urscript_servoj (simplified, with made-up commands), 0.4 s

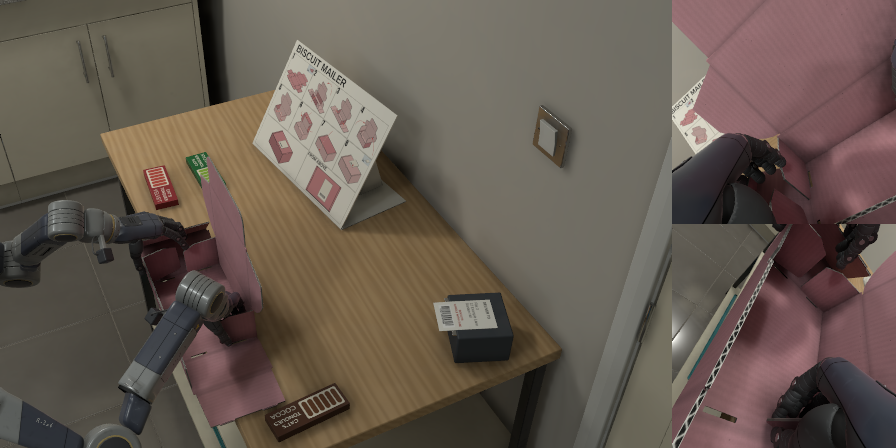R joints 25 63 -55 74 63 -82 -45, 587 -100 836, 18 -18 -97, 28 95 -13, 6, tips 13 40 124, 20 53 121, 4 70 123, -12 73 122, -28 74 109. L joints 21 42 -49 113 -1 -96 38, 533 118 901, 30 4 -95, -95 -7 -30, 87, tips 15 6 124, 21 -97 126, 4 -97 125, -12 -92 121, -28 -94 107. Torso joints 460. Base. Camera 299 -1198 2092, 33 68 -65, 90 -44 0
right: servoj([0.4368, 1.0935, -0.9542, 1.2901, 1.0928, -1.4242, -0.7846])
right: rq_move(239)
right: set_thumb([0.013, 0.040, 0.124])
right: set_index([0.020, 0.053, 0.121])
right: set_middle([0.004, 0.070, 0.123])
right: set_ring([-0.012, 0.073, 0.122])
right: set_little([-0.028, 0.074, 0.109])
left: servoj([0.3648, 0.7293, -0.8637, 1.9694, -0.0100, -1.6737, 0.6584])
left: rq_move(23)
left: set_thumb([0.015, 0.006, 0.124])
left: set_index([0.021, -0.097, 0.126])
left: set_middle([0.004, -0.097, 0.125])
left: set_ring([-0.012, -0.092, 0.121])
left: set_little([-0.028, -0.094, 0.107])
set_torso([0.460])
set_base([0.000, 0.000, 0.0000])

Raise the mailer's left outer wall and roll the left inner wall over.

right: servoj([0.4388, 1.0754, -0.9643, 1.2658, 1.0894, -1.4136, -0.8069])
right: rq_move(255)
right: set_thumb([0.015, 0.045, 0.123])
right: set_index([0.020, 0.045, 0.118])
right: set_middle([0.004, 0.071, 0.124])
right: set_little([-0.028, 0.075, 0.110])
left: servoj([0.3232, 0.8448, -0.8087, 2.0329, 0.0813, -1.8305, 0.6542])
left: rq_move(27)
left: set_thumb([0.015, 0.004, 0.124])
left: set_index([0.021, -0.096, 0.126])
left: set_ring([-0.012, -0.092, 0.122])
left: set_little([-0.027, -0.094, 0.108])
set_torso([0.459])
set_base([0.000, 0.000, -0.0006])
